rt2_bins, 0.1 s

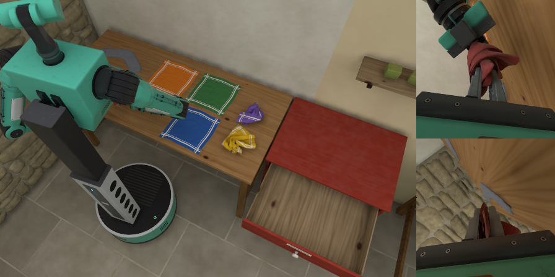R 439 117 886, 35 88 -32, -49 -13 -87, 13. L 371 135 929, 81 -47 -36, -5 56 -83, 13. Base. Camera -537 -849 2385, 48 20 -85, 34 -94 -4

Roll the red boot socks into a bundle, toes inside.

0 128 128 128 128 128 128 232 128 128 128 128 128 128 228 128 128 128
